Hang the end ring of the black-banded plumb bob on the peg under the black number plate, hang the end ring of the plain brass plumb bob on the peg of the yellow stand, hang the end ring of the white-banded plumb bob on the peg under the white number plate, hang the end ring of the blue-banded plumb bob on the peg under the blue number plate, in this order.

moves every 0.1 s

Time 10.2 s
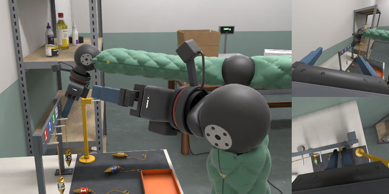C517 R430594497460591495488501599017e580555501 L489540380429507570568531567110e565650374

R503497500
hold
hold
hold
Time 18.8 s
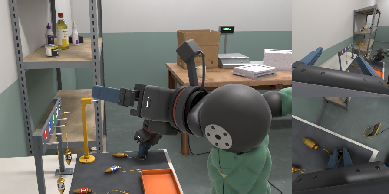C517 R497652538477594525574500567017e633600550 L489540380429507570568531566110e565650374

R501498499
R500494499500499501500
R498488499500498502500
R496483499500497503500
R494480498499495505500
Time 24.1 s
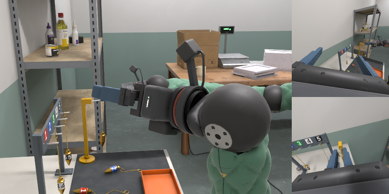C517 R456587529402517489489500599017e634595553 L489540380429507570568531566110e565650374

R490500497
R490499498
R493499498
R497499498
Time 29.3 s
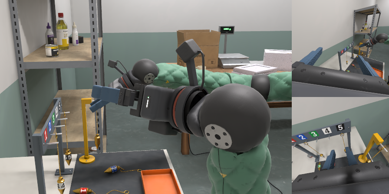C517 R454586496417555490489500599033e613579543 L489540380429507570568531567110e566650374

R488497451502500481500
R487497451502500482500
R487497450502500482500
R488498453503500482500
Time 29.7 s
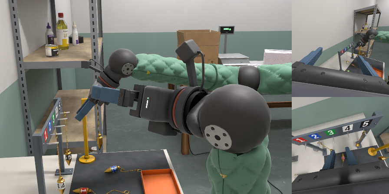C517 R446586471438578492489501599033e595567525 L489540380429507570568531567110e566650374

R490497457502500484500
R491497462501500486500
R493499472501500489500
R494502482501500493500
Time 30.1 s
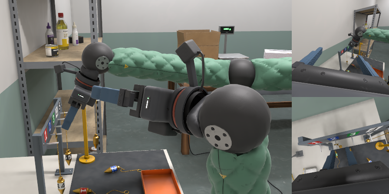C517 R442586455456590494488501599033e582558506 L489540380429507570568531567110e566650374

R494505490501500497500
R494509497
R493512499500500500500
R493512500
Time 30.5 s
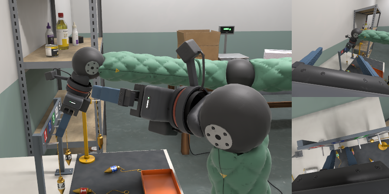C517 R439590452459591495488500599033e579558498 L489540380429507570568531567110e566650374

R495508499
R498504499
hold
hold
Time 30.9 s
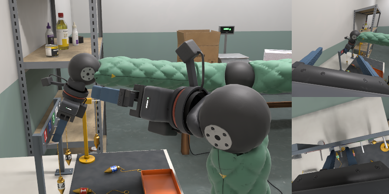C517 R436594452459591495488500599033e578559496 L489540380429507570568531567110e566650374

hold
hold
hold
hold
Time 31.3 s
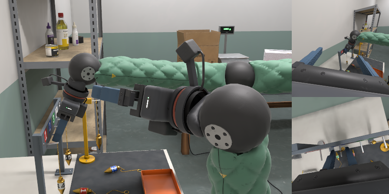C517 R436594452459591495488500599033e578559496 L489540380429507570568531566110e566650374

hold
R502497501
hold
hold
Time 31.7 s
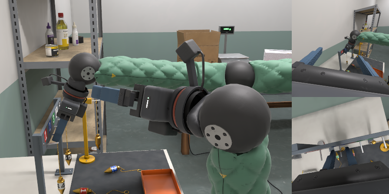C517 R436594452459591495488500599033e578559496 L489540380429507570568531566110e566650374

hold
R502498500500500500468
hold
hold
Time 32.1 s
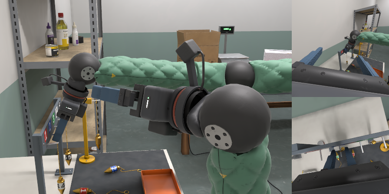C517 R436594452459591495488500599018e578558496 L489540380429507570568531566110e566650374

hold
hold
R502498501
R502497501
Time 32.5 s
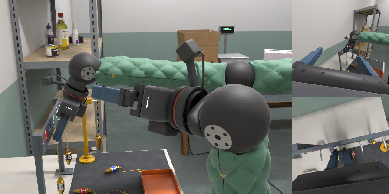C517 R436594452459591495488500599017e578558496 L489540380429507570568531567110e566650374

R502496501
R504495502
R508494502
R510495502
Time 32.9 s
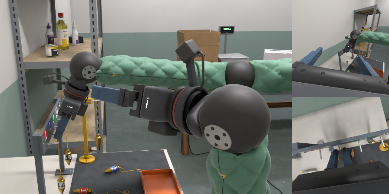C517 R437593453459591495488500599017e579558498 L489540380429507570568531566110e566650374

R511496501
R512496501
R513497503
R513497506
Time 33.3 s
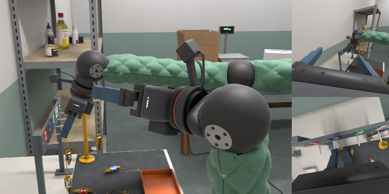C517 R442592453459591495488500599017e581560503 L489540380429507570568531566110e566650374

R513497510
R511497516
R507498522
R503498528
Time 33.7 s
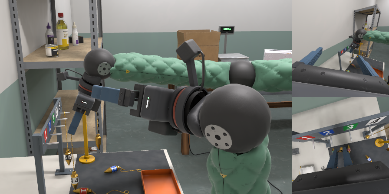C517 R445592460459591495488500599017e584561510 L489540380429507570568531566110e566650374

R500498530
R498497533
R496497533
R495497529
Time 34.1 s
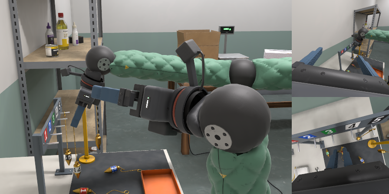C517 R444592474459591495488501599017e586560514 L489540380429507570568531566110e566650374

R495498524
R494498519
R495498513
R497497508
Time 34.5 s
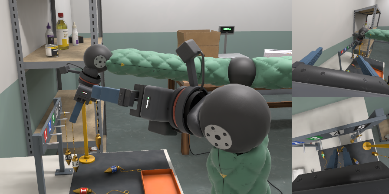C517 R440592482459591495488501599017e586558513 L489540380429507570568531566110e566650374

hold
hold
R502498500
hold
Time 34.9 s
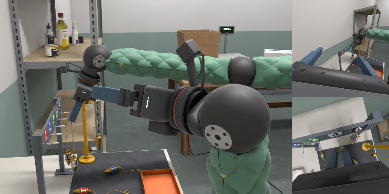C517 R440592483459591495488500599017e586558513 L489540380429507570568531566110e566650374

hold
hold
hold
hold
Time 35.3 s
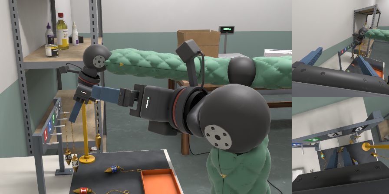C517 R440592483459591495488500599017e586558513 L489540380429507570568531566110e566650374

hold
hold
hold
hold
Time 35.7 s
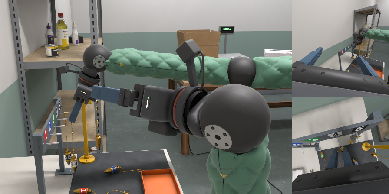C517 R440592483459591495488500599017e586558513 L489540380429507570568531567110e566650374

hold
hold
hold
hold
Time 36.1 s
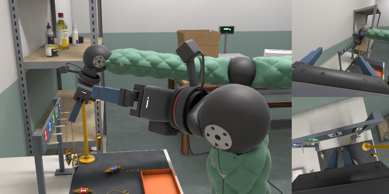C517 R440592483459591495488500599017e586558513 L489540380429507570568531567110e566650374

hold
hold
R500497500
R498497499
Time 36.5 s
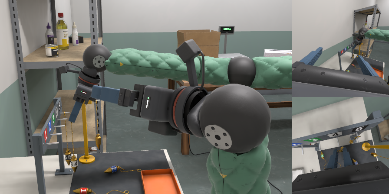C517 R440592483459591495488500599017e586558513 L489540380429507570568531566110e566650374

R495498499
R494498500
R493498499
R493498499
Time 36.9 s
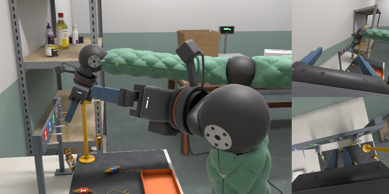C517 R436592482459591495488501599017e583556508 L489540380429507570568531567110e566650374

R493499499
R494499499
R496499499
R499499501
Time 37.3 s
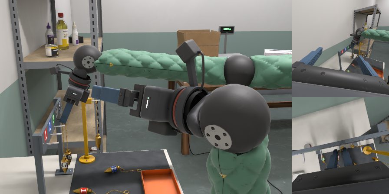C517 R433593482459591495488501599017e581555503 L489540380429507570568531567110e566650374

R501499500
R502500500
hold
hold
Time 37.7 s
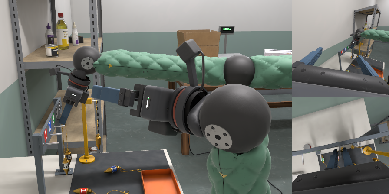C517 R432594482459591495488500599017e581555503 L489540380429507570568531567110e566650374

hold
hold
hold
hold
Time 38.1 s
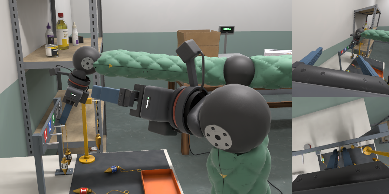C517 R432594482459591495488500599017e581555503 L489540380429507570568531567110e566650374

hold
hold
hold
hold
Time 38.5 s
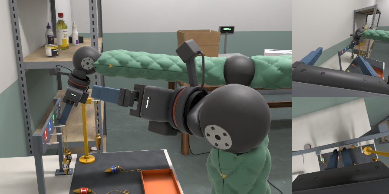C517 R432594482459591495488500599017e581555503 L489540380429507570568531567110e566650374

hold
hold
hold
hold
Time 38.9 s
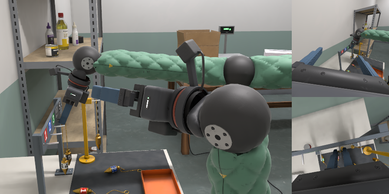C517 R432594482459591495488500599017e581555503 L489540380429507570568531567110e566650374

hold
hold
hold
hold
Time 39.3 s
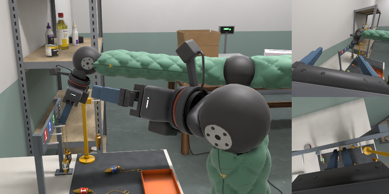C517 R432594482459591495488500599017e581555503 L489540380429507570568531567110e566650374

hold
hold
hold
hold
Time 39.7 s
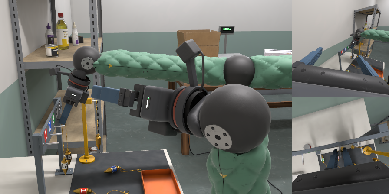C517 R432594482459591495488500599017e581555503 L489540380429507570568531567110e566650374

hold
hold
hold
hold
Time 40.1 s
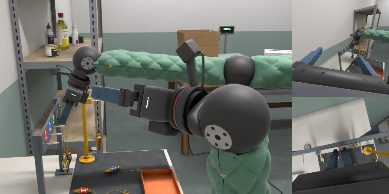C517 R432594482459591495488500599017e581555503 L489540380429507570568531567110e566650374

hold
hold
hold
hold
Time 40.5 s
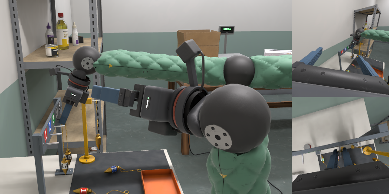C517 R432594482459591495488500599017e581555503 L489540380429507570568531567110e566650374

hold
R502498500500500500511
hold
R503497500
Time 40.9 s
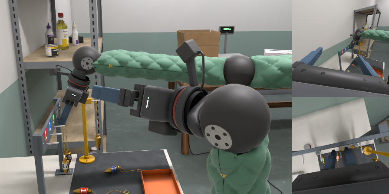C517 R432594482459591495488500599028e580555502 L489540380429507570568531567110e566650374

hold
R503497501
R506494501
R510490501501500500500
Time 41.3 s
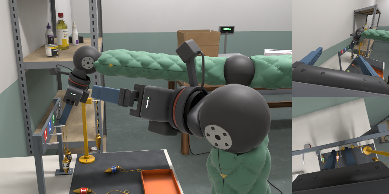C517 R433593482459591495488500599028e581555504 L489540380429507570568531566110e566650374

R515488503502499500500
R519489505502496500500
R521498506504492499500
R520508507507488499500e506512508
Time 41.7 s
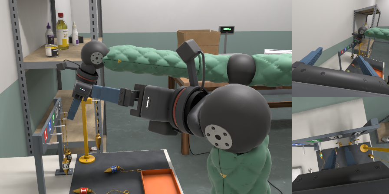C517 R440590484460592497482496598028e585556513 L489540380429507570568531566110e566650374

R522515508510484498500
R524519510512480498500
R525519512513478497500
R527521512513477497500
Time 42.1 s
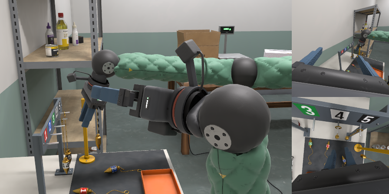C517 R449598488463593502456480587028e591560522 L489540380429507570568531566110e565650374

R527522510513476496500
R526522511513476496500
R524522510513477496500
R525524511513476495500
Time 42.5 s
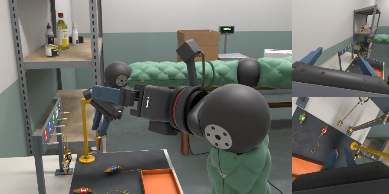C517 R460609493466594508427468560028e598563531 L489540380429507570568531566110e565650374

R524523510512477494500
R524523511511477494500
R524523510511477494500
R524523511511477494500
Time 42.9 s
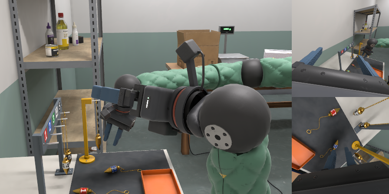C517 R470620497470594514409468525028e604564538 L489540380429507570568531566110e565650374

R524522510511476493500
R525523511511476492500
R524523510511476492500
R524524511511476492500
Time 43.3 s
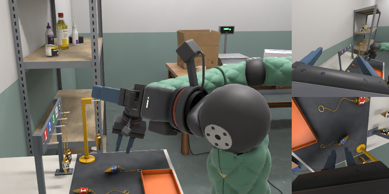C517 R480631502474595520404477485028e609564543 L489540380429507570568531566110e565650374

R524523511510477492500
R524522510509477492500
R522519509508480492500
R518516508507484493500
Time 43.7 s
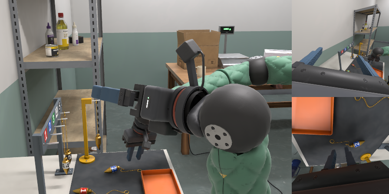C517 R489641506478594525413492452028e613564547 L489540380429507570568531566110e565650374

R513511506505488495500
R509507504503492497500
hold
R502500500500499499500
